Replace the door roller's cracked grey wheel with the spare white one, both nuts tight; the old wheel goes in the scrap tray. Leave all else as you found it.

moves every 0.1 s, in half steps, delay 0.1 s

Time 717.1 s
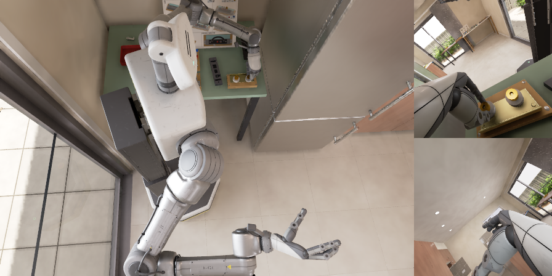C570 R588700253579487560552463423104t509490633i525612635m507613635r489613631e453730229 L567803459500600500477500597009t516466634i516431635m507451568r489454560e484721490

Li500499500
L500498498500500500500t500500499i500499500
L498498500500496500500t500501500i500498500
L498498500500468500500t500502499i500498500
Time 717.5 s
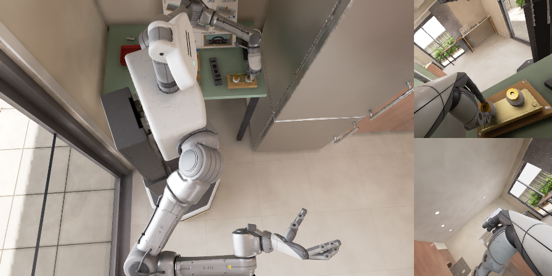C570 R588700253579487560552463423104t509490633i525612635m507613635r489613631e453730228 L567803459500600500478500597012t515469634i516429635m507451568r489454560e484721490

L498500500502432500500t500502500i500499500
L496500501502410500500m500500501r500500501
L496498499500406498500t500502500i500499500m500501506r500502505
L496498497499406496500t500502500r500503507e418554481
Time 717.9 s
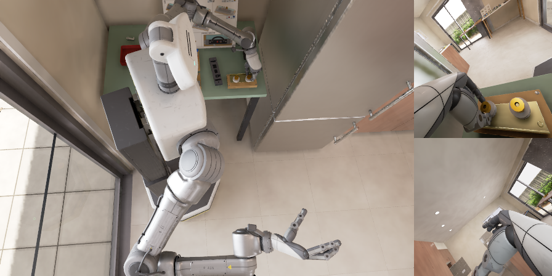C570 R588700253579486560552463423104t509490633i525612635m507613635r489613631e453729228 L567804459498600501441498580015t515471634i516428635m507451568r489454560e475721492

L499498496499406496500m500500505r500502507
L498498498501434496500m500499504r500501505
L498498500501470496500i500499501m500499504r500500504
Lm500500502
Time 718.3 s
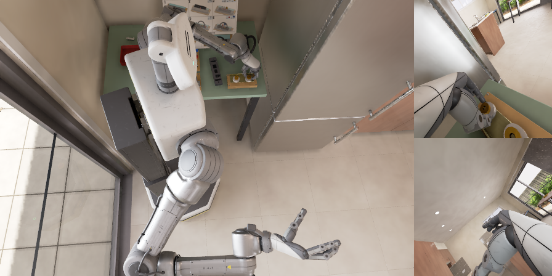C570 R588700253579486560552463423104t509490633i525612635m507613635r489613631e453730228 L567803458499600500405499533017t515473634i516426635m507452574r489456568e461733487

Lm500500502
Lt500500501m500500502
hold
Lm500500502
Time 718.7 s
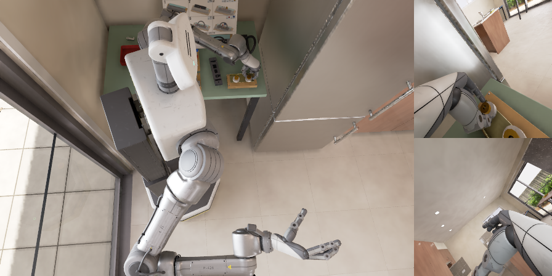C570 R588700253579487560552463423104t509490633i525612635m507613635r489613631e453730229 L567803459500600500404500529018t515473634i516425636m507452578r489456571e460735486

L496498497
Lm500501501
hold
Lm499501501
Lr500500501
Lt501496500i500505500
Lt501494500i500507500
